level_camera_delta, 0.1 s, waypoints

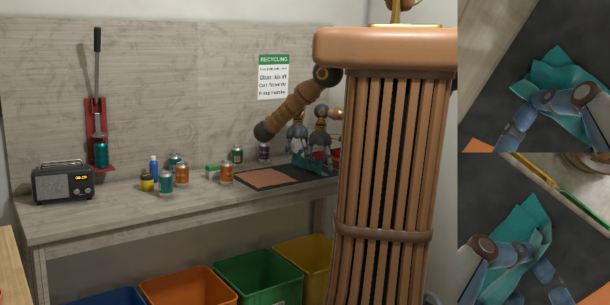R 495 672 2308, 0 100 0, -93 0 -37, 1, tips 0 -11 175, 116 0 177, 0 9 173, -115 0 177. L 399 672 2467, 1 100 0, 93 -1 36, 0, tips 0 11 174, 116 0 177, 0 -8 172, -116 0 177. Base. Camera 739, 0 26 97, 100 -1 0

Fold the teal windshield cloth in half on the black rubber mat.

R473521484501501500499t500505497i501500500m500493496r499500500 L474520484500500501500t500497498i500500500m500504497r500500500 B500500500
